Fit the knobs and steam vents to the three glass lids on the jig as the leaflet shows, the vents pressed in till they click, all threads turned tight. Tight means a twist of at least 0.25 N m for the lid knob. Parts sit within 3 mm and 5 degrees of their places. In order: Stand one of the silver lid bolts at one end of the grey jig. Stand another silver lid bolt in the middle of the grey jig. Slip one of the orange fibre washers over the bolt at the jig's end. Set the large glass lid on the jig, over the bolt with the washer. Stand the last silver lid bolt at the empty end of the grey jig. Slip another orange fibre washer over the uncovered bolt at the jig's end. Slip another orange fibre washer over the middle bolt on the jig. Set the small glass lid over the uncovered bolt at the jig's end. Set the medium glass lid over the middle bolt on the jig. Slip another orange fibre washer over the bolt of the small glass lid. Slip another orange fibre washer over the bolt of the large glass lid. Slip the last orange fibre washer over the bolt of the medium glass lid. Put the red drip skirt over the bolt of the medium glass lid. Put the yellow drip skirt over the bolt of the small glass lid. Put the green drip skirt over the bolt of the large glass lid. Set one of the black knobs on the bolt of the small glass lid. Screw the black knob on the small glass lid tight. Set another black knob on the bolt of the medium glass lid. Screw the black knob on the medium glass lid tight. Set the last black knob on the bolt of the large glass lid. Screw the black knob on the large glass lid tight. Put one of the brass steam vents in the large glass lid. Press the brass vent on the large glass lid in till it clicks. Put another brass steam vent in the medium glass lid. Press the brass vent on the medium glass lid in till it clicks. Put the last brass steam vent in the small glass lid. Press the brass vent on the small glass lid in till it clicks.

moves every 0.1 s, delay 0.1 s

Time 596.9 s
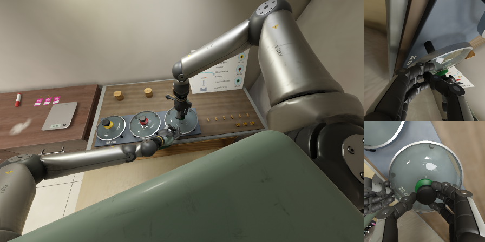C559 R502654356500600500539500592035t500477643i523522645m500530647r477514643e560536348 L494663333551557564450459576000t500506640i523510639m500495646r477506641e388593267

R500500500500516501500r500502501 Lt500503501i500491506m500503499r500493504
R499500500500533501500i500495499m500484496 Lt500509503i500488507m500500501r500490505
R499501500500548500500 Li500487507m500499501
R499501501500555500500 Lt500506502
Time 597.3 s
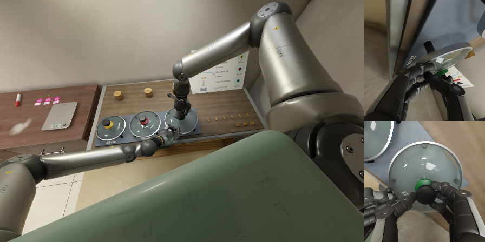C559 R502654356500600500563500578036t500476644i523522646m500529647r477517644e561538348 L494663333551557564450459576000t500509641i523510639m500495646r477503644e388593267

R499501501500555501500t500515496i500495499m500483496r500499500 Lt500497499i500491505m500503499r500501499
R500501501500555501500t500517494i500493498m500482495r500498499 Lt500486494i500496503m500509496r500507496
R500501502499556501500t500519493i500492498m500481495r500496499 Lt500478489i500499501m500513493r500511494
R501501502499556500500r500497499e504509500 Lt500482490m500511494
